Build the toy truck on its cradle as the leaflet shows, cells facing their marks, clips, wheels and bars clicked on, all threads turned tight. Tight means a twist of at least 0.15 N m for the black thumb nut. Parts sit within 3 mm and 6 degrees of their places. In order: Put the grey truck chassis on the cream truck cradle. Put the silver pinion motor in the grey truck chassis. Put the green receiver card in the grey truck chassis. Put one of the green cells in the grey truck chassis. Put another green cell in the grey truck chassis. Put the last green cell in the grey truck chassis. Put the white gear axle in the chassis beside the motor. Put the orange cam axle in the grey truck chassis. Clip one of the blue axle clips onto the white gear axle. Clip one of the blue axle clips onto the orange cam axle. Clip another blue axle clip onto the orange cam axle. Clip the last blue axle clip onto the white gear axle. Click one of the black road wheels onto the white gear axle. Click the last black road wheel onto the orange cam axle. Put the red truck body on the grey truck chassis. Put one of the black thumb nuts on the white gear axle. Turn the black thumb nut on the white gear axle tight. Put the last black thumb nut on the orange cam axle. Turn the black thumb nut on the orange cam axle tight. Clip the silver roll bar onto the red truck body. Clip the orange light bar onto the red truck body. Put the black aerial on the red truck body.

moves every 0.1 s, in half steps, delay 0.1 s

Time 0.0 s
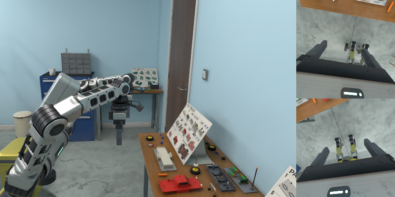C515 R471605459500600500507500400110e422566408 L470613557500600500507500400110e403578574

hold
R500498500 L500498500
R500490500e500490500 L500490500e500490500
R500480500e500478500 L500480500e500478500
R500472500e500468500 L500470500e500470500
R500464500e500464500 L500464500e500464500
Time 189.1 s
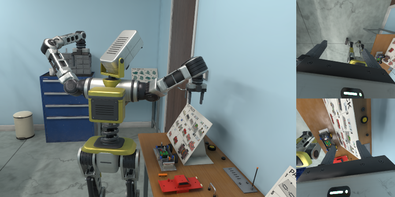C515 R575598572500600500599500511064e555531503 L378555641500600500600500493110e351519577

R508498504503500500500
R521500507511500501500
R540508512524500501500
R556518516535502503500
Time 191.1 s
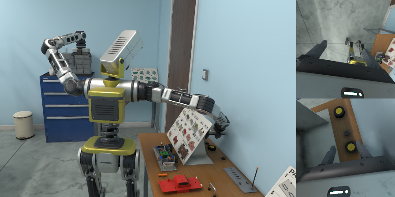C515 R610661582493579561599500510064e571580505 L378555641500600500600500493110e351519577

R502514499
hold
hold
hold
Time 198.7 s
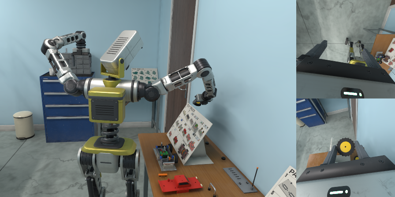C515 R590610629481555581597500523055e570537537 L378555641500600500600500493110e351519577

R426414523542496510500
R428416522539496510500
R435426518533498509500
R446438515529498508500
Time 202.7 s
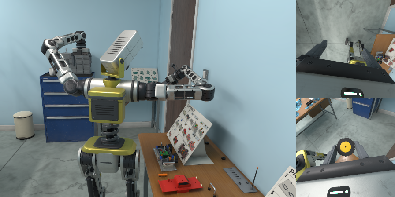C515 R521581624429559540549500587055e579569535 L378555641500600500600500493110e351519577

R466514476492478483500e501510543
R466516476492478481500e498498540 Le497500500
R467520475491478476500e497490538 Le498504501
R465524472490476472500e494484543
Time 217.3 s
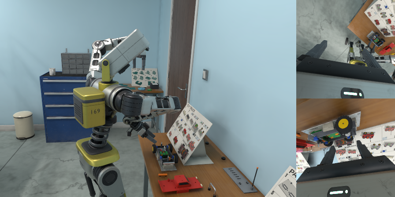C515 R514652554575566505493500600067e533587529 L482555639500600500557500418110e415520620

R546426442502546524503e554398442 Le500500500
R550428438504550526500e554386422
R550430436506552528500e548396400
R548432436510554528500e540410382
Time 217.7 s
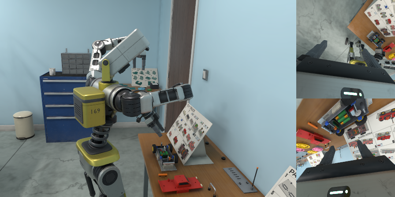C515 R525635542559579483528500596070e545566516 L482555639500600500557500418110e415519620

R548432438512554526500e532434368
R550430440514554524500e524460360
R550432442518552522503
R552432444520552520500
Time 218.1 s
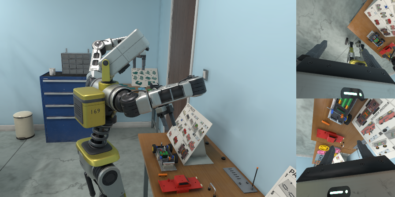C515 R536620528533591473564500577070e553551487 L482555639500600500557500418110e415519620

R552432444520552518500
R552430444522552516500
R552432448524552514500
R552436450524552510500
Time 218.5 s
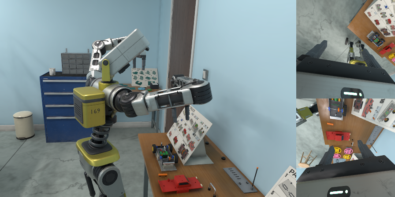C515 R547604516510598482589500546073e551551457 L482555639500600500557500418110e415519620

R546446456522546508500
R538460464520538504500
R528478476514530502500
R516496488508518500500
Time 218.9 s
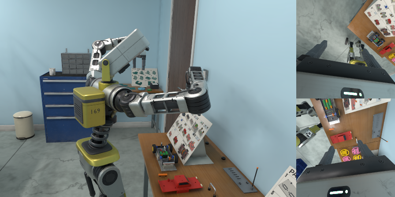C515 R557593507500600497599500514073e545555440 L482555639500600500557500418110e415519620

R508504496504508500500
R502504498502504500500
R500502500
hold
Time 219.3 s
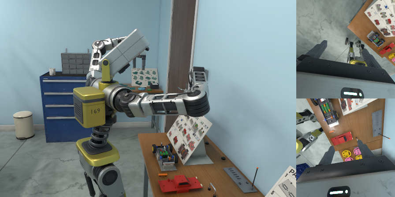C515 R558594506500600500600500508073e543556437 L482555639500600500557500418110e415519620

hold
hold
B500500501
B500500507
B501500518
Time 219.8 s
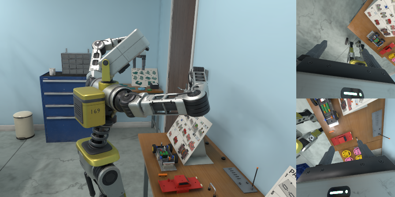C515 R558594506500600500600500508073e543556438 L481555639500600500557500418110e415519620

B501500531
R500500502 L498500502 B502500543
R500500502 B502500553
R500500502 L498500502 B502500562
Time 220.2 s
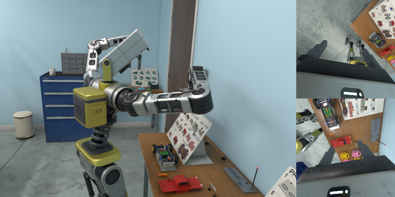C515 R559594517500600500599500517073e550556447 L471555643500600500564500423110e406519618

R500500502 B502500568
L498500500 B503500572
B503500573
B503501573
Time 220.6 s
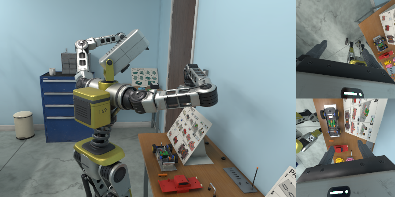C515 R557594542500600500593500537073e563556473 L444555647500600500578500438110e386519609

B502501570
B502500564
B502500556
B502500547
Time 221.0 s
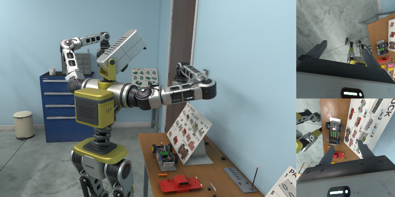C515 R550594565500600500584500554073e570556501 L419555646500600500589500454110e367519596

B501500537
B501500525
R502500497 L503500500 B501500512
R502500497 L504500501 B505500508
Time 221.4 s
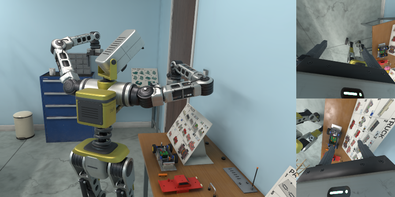C515 R542594581500600500576500565073e571556517 L401555642500600500595500467110e359519587

B515500518
B529501535
R498502509 L497504508 B541502549
B549503559
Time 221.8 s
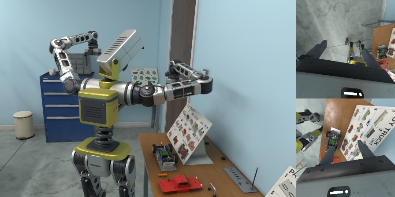C515 R540594592500600501572500570073e573556530 L397554645500600501596500473110e357519588

B553503565
L499500499 B553503566
B550503561
B542502552
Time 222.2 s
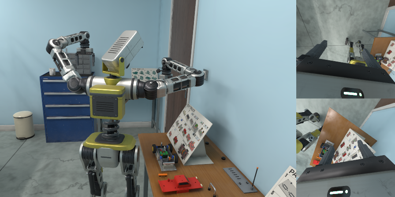C515 R529594633500600500557500582073e573556578 L378555657500600500600500492110e350519593

B532501539
B519501524
L502498496
R501498494 L503498498
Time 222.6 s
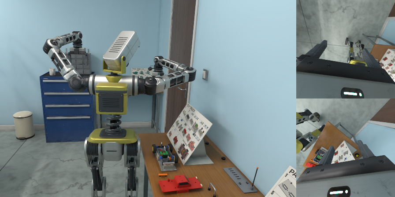C515 R518594658500600500546500589073e568556609 L364555663500600500600500505110e345519595

hold
hold
hold
hold
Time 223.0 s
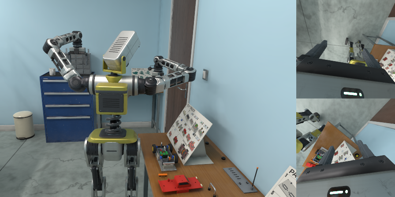C515 R518594656500600500546500589073e568556608 L365555662500600500600500505110e345519595

R502500499
hold
hold
hold
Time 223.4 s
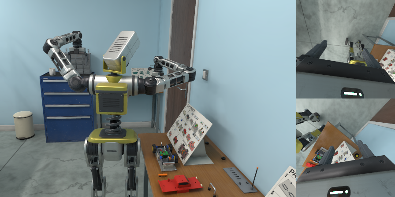C515 R518594657500600500546500589073e568556608 L365555662500600500600500505110e345519595

hold
R502502499
R501506497498500504500
R503512493496500509500
R506518491496502512500e515526482
R509522488495502515500e515532479
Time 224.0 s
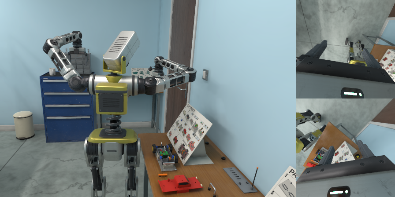C515 R518595656497600499546503589073e569558607 L364555662500600500600500505110e345519595

R511526484494504518500e517534471
R515528482495506519500e517534463
R521528477494508520500e520534452
R526528474494510520500e519530446
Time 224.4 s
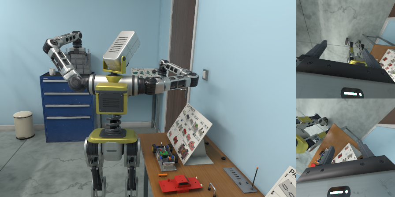C515 R521601653484599495548512587073e573565600 L364555662500600500600500505110e345519595

R532528471495512519500e518526437
R537524468498512515500
R543520464498514513500
R547516462499516510500e505496421 Le499500498
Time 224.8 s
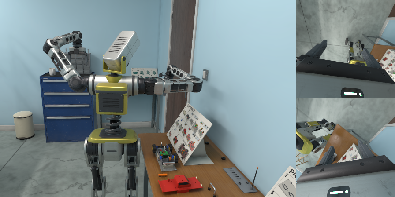C515 R528607646469595494553523582073e576571587 L365555662500600500600500505110e345519595

R550512460499516506500e500480420
R559506454498518501500e494462414
R560498456501516494500e489454425
R558494462502514487500e484450437
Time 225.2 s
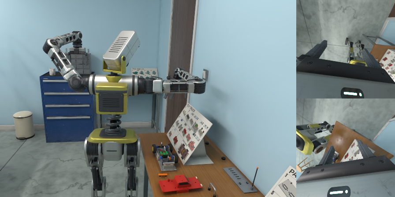C515 R538610639464593497560526576073e577567570 L365555662500600500600500505110e345519595

R559488466501512483500e481446446
R555482468502508480500e477442455
R551476473501504478500e475438466
R545474477498502478500e474438476
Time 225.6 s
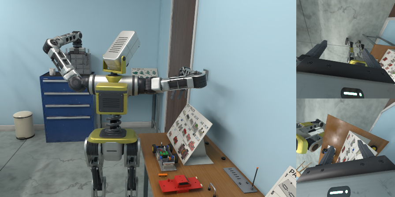C515 R552607630475597502570517569073e573555557 L365555662500600500600500505110e345519595

R538474481498502478500e473442484
R531476486499500479500e474448488
R524478490499498484500e476454496
R517480494499496487500e481464500
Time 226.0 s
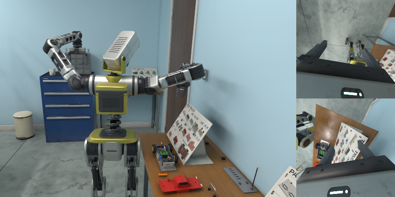C515 R560602626490599501573506568073e567543553 L365555662500600500600500505110e345519595

R512484497498498489500e487474501
R506492499499498494500e491484501
R503496498
hold
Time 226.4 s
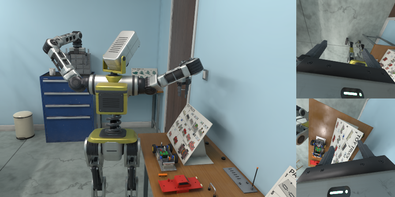C515 R564598625500600500571500570073e563536553 L364555662500600500600500505110e345519595

R500500500
hold
hold
R508500502501504502500
R519500505504506502500
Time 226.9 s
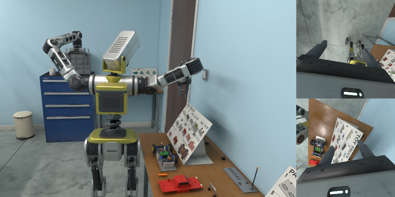C515 R564597624500600500572500570073e563536552 L364555662500600500600500505110e345519595

R540502511509512506500
R564504517514520510500
R579516522517526513500
R585534523521530515500
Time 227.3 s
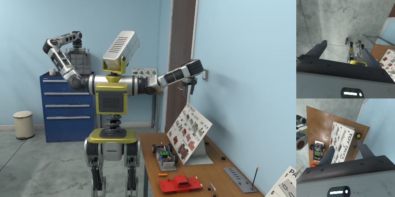C515 R575598627494599509579500561073e564538552 L364555662500600500600500505110e345519595

R576554521522530512500
R564574517520528509500
R546588514519524507500
R532596511515520505500e514536500
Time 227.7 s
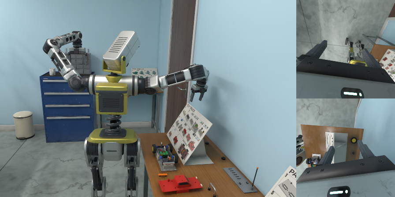C515 R590612632488596526591500542073e568545553 L365555662500600500600500505110e345519595

R519600507512516504500
R513600506511514503500
R509600504511514503500
R509602504511514503500
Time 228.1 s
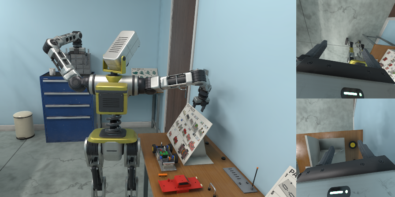C515 R594631633488593535595500532073e571552555 L365555662500600500600500505110e345519595

R511602503510512501500
R509600504510512501500e515548524
R509592504510512501500
R509580504510510501500
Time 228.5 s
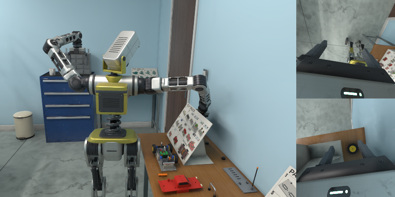C515 R597657634490589545598500521073e574561560 L364555662500600500600500505110e345519595

R508562502507508500500
R506540501504506500500
R502520499
hold
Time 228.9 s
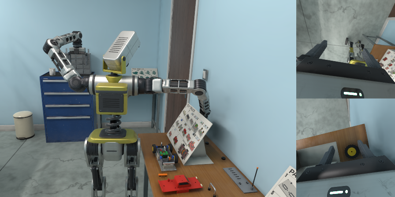C515 R598668635492587549599500516073e576569564 L365555662500600500600500505110e345519595

hold
hold
hold
R509506492
R517510485
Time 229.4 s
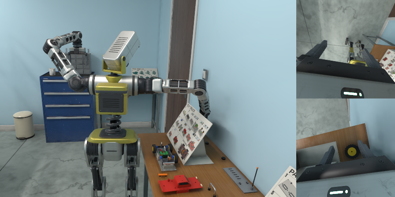C515 R598669635492587549599500516073e576569565 L364555662500600500600500505110e345519595

R520518483
R518526484
R513530490501500502500
R506532494
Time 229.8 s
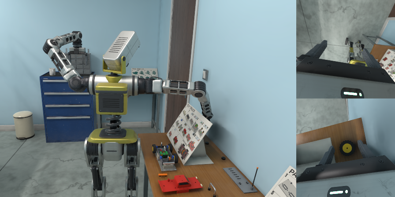C515 R602674631492587549599500516073e576572565 L365555662500600500600500505110e345520595

R501528497
R500522500e503506524
R500512500
hold
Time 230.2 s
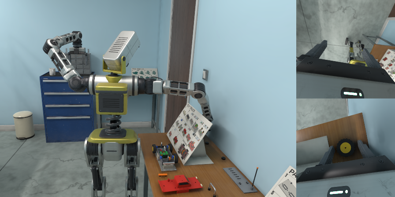C515 R603679631492586550599500516073e577576570 L365555662500600500600500505110e345520595

hold
R502500499500500500460
R502500499500500500460
R500500500500500500460
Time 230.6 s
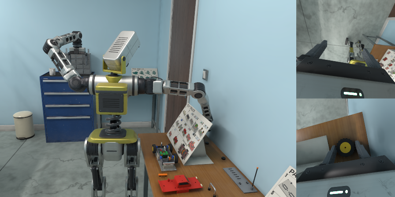C515 R603680631492586550599500516054e577576570 L364555662500600500600500505110e345520595

R500500500500500500490
R500500500500500500490
R500500500500500500490
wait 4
R497488499
R492472498
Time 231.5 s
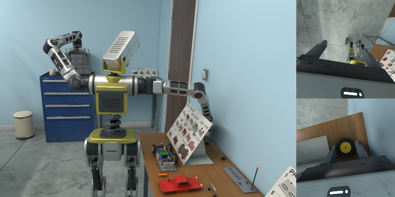C515 R603679631492586550599500516054e577576570 L365555662500600500600500505110e345520595

R489460497
R488454500
R488450503498500501500
R487444510496502500500
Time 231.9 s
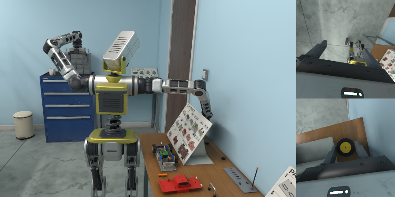C515 R600670630492587549599500516054e576570565 L365555662500600500600500505110e345520595

R488434522490504499500
R489422532487504498500
R488414538492500498500
R486406539497496499500
